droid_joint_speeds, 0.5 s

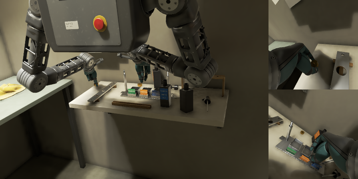R joints 23 16 -67 112 -6 -92 68, 396 30 111, -1 -1 -100, 100 0 -1, 16, tips 15 31 125, 24 62 126, 6 62 125, -10 40 66. L joints -14 25 -1 109 -3 -65 63, 455 383 40, 12 -12 -99, -70 -71 0, 14, tips 15 -27 124, 16 -66 125, 6 -45 63, -10 -42 56. Torso joints 622. Base. Camera -695 -448 545, 83 41 -38, 40 -91 -10

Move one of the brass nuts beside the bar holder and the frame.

[0.00, 0.00, 0.00, 0.00, 0.00, 0.00, 0.00, 0.83, 0.000, 0.000, 0.000, 0.000, 0.000, 0.000, 0.000, 0.000, 0.000, 0.000, 0.000, 0.000, -0.05, -0.18, -0.18, 0.29, -0.28, -0.27, 0.09, 1.00, 0.000, 0.000, 0.000, 0.000, 0.000, 0.000, 0.000, 0.000, 0.000, 0.000, 0.000, 0.000, 0.002, 0.000, 0.000, 0.000]
